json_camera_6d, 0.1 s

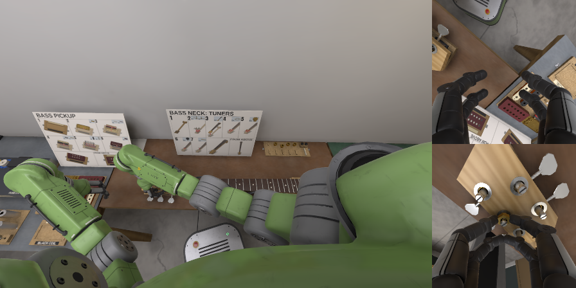R -257 210 724, 16 64 75, 64 -65 42, 14, tips 18 -15 146, 18 15 146, -18 6 143, -18 -6 142. L -492 222 631, 0 54 84, -78 53 -34, 55, tips 19 36 147, 18 -36 147, -18 -36 147, -18 35 147. Base. Head -16 57. Camera 786, 0 -54 -84
{"right": {"position": [-0.257, 0.210, 0.724], "rotation": [-0.756, -0.408, 0.512, 0.635, -0.647, 0.422], "gripper": 0.014, "thumb": [0.018, -0.015, 0.146], "index": [0.018, 0.015, 0.146], "middle": [-0.018, 0.006, 0.143], "ring": [-0.018, -0.006, 0.142]}, "left": {"position": [-0.492, 0.222, 0.631], "rotation": [0.629, 0.651, -0.424, -0.777, 0.530, -0.340], "gripper": 0.055, "thumb": [0.019, 0.036, 0.147], "index": [0.018, -0.036, 0.147], "middle": [-0.018, -0.036, 0.147], "ring": [-0.018, 0.035, 0.147]}, "base": [0.000, 0.000, 0.000], "head": [-0.279, 0.995]}

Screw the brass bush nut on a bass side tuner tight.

{"right": {"position": [-0.264, 0.213, 0.721], "rotation": [-0.344, -0.654, 0.674, 0.936, -0.294, 0.193], "gripper": 0.000, "thumb": [0.019, -0.003, 0.141], "index": [0.018, 0.000, 0.139], "middle": [-0.018, 0.000, 0.140], "ring": [-0.018, -0.001, 0.140]}, "left": {"position": [-0.492, 0.222, 0.632], "rotation": [0.629, 0.651, -0.424, -0.777, 0.529, -0.341], "gripper": 0.055, "thumb": [0.019, 0.036, 0.147], "index": [0.018, -0.035, 0.146], "middle": [-0.018, -0.036, 0.147], "ring": [-0.018, 0.035, 0.147]}, "base": [0.000, 0.000, 0.000], "head": [-0.279, 0.995]}
